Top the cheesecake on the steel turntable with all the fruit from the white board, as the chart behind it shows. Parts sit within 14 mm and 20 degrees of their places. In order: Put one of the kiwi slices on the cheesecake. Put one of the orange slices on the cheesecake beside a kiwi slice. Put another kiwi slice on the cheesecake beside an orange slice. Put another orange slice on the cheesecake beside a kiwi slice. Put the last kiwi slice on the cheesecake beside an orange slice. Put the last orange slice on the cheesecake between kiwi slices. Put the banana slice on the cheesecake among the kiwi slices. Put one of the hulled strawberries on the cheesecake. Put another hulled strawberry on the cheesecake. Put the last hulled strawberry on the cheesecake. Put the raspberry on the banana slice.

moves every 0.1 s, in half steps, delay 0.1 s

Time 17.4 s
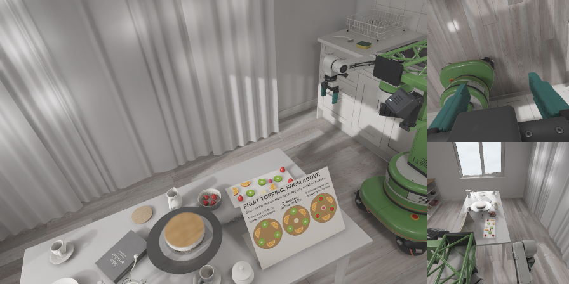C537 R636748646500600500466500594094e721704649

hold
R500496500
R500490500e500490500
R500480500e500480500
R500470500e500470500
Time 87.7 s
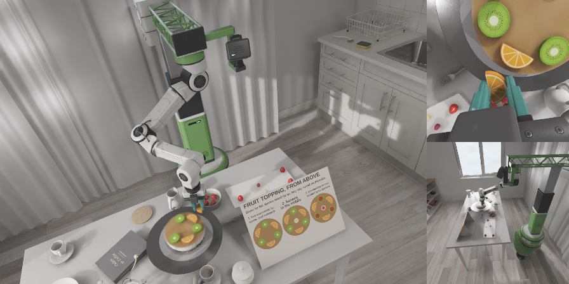C537 R437762470500600501400500503027e383694537

R394494443500510500500e490476497
R403498449500508502500e496482494
R421506460498506502500e501492492
R440514468498506500500e503494490
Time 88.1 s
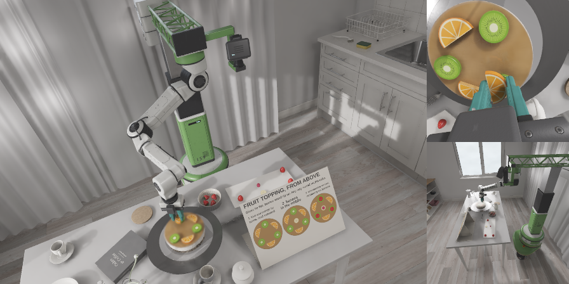C537 R414761457500600501400500510027e382690536

R463526481e507504492
R485534491
R496532498
R500524500500500500511
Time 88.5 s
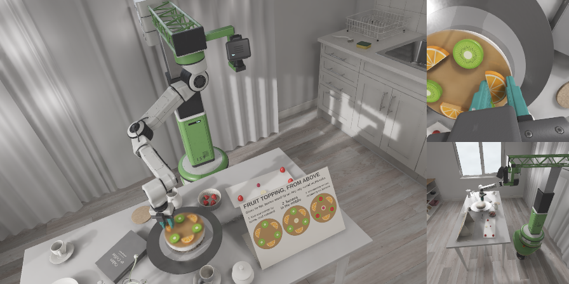C537 R409767455501600501401501511027e384692535

hold
hold
hold
R500500500
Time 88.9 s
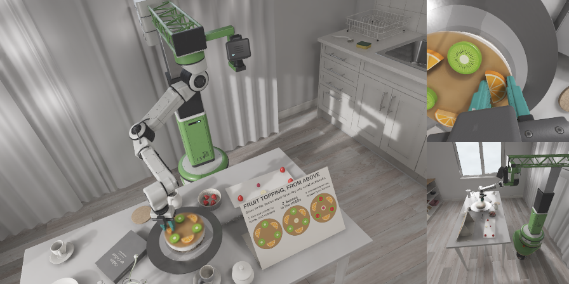C537 R409769455501600501401501511037e384693535

hold
hold
hold
R500486500
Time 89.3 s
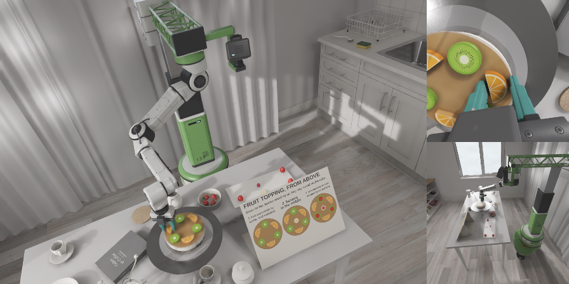C537 R409769454501600501401501511038e384693535

R504474502
R521468511500496500500
R544470525500492500504
R575476541500486500500e491498511
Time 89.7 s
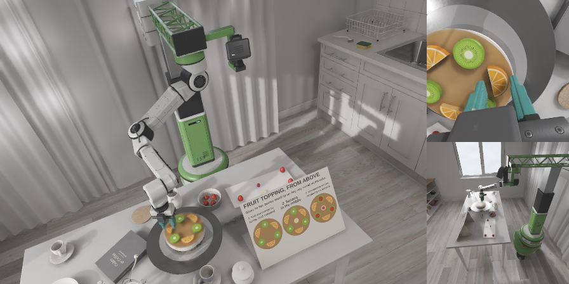C537 R413763457501600500400500508038e383691536

R599486553500482500500e495502508
R612494560500480500500e504512502
R616500562500480500500e512520497
R618502562502480500500e521522489
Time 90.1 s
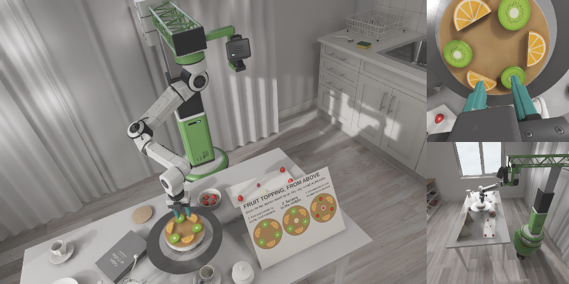C537 R432761468500600500400500496042e383693537

R618506562502480500500e527524482
R618510564500478498500e532524476
R616512564500478498500
R616514562500480500500
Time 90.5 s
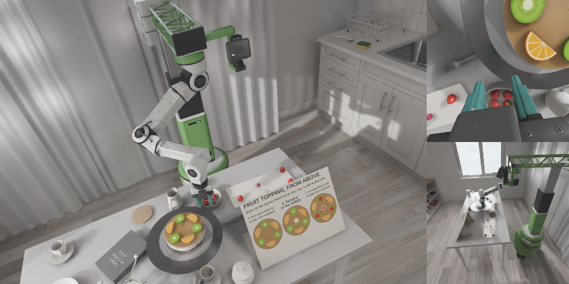C537 R456763482500600500402500481042e389698533

R618518562502480500500
R616522562502480500500e563530462
R614524562500480500500e569528463
R614528560500480498500e577532465
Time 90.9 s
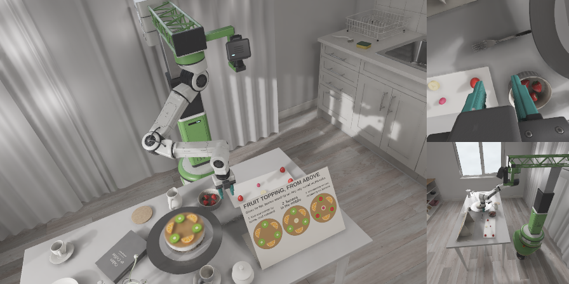C537 R481767495500600501406500467042e403705526

R614534560500478498500
R610540558500478500500
R606546557500480500500
R593552550500482498500e583532488
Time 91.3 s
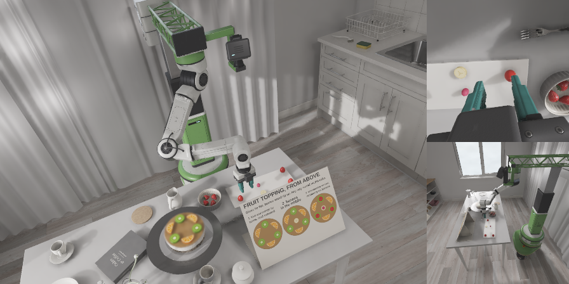C537 R507776510499600501413500451042e422713521

R577552541500484498500e571526495
R552540528500488500500e550518499
R531526516e530512502
R512514507498498498500
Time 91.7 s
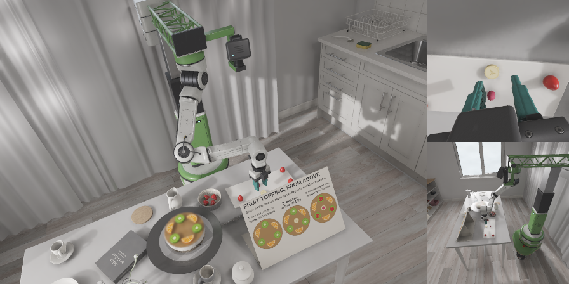C537 R518784516499600501417500444042e434717520

hold
hold
hold
R500510500
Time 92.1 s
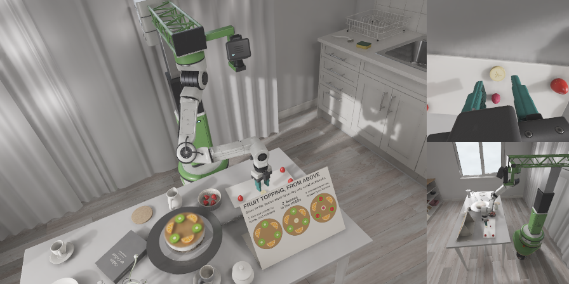C537 R519786517500600500417500444042e434718521

R500524500
R500540500
R500548500
R500540500
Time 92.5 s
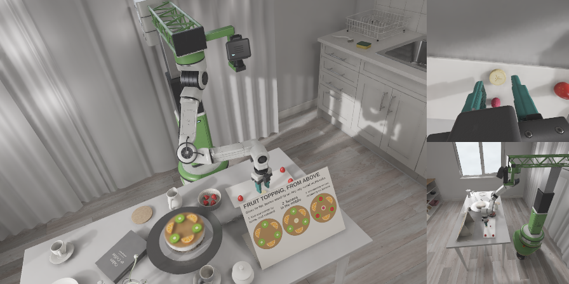C537 R519793517500600500417500444042e435720523

R500524500
R500510500
hold
hold
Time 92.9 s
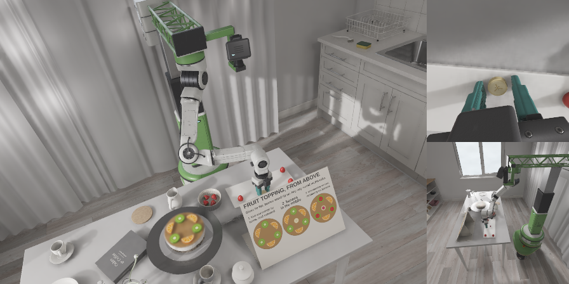C537 R519797517500600500417500444042e435721524

R500498500500500500484
hold
hold
R500500500
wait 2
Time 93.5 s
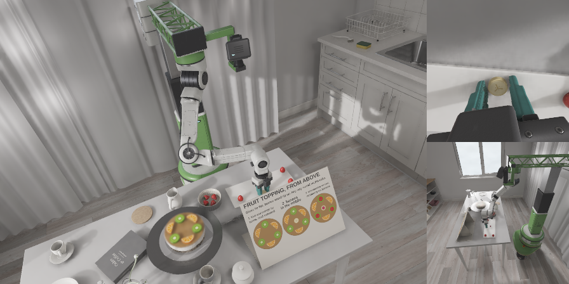C537 R519797517500600500417500444029e435721524

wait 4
R500500500
hold
R500498500
R500492500
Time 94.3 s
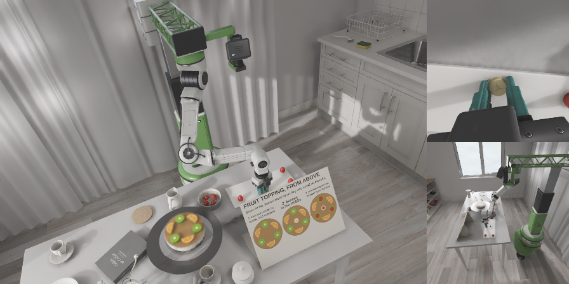C537 R519796517500600500417500444027e435721524

R500480500
R500462500e495484486
R500450500
R500450500
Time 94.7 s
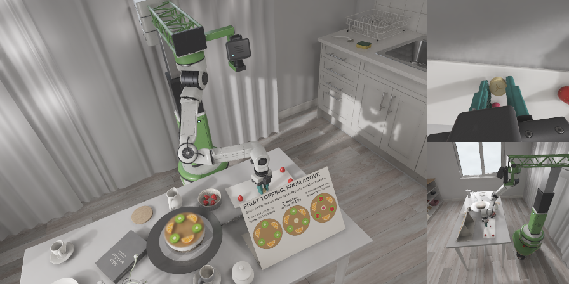C537 R519790517500600500417500444027e434719521

R498460500
R498476500
hold
hold
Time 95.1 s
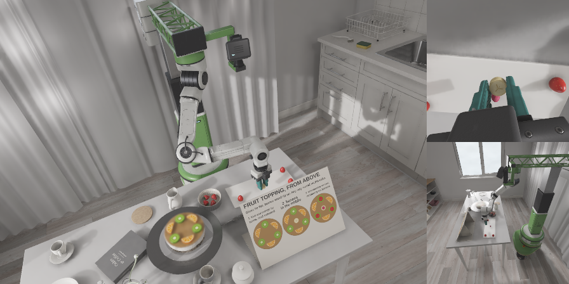C537 R519784517500600500417500444027e434717520

hold
R492494495
R481486489500498500500
R462476475500496500500
R442468462500494500500
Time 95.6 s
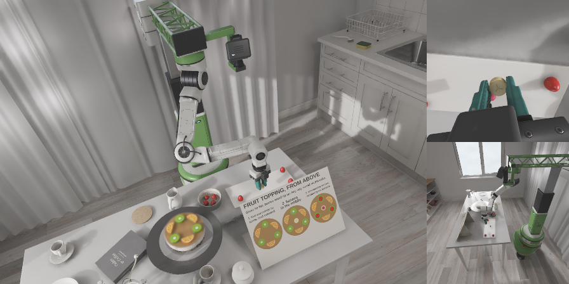C537 R515782514500600500418500442027e430715520

R423462449500494500500e430456491
R410460442500492500500e420448495
R402462437500492502500e418446502
R400466437502492502500e421450511
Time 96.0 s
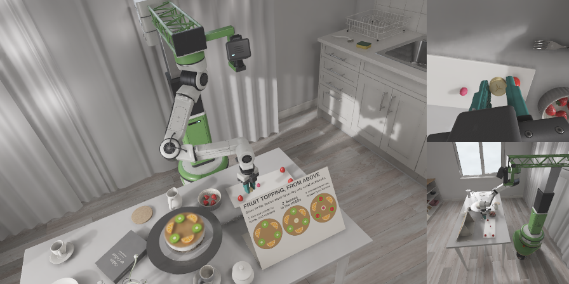C537 R497774502500600500421500438027e414706519

R400468437502492500500e427450513
R400470435500492500500e431450517
R398472435500494500500e437450518
R398476435500494500500e445452518
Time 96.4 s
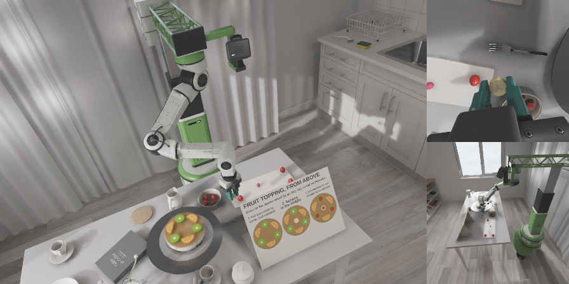C537 R477767488500600501425501434027e399695522

R398478433500492500500
R398478433500492502500
R398480435500492502500
R398482435500492500500e471464512
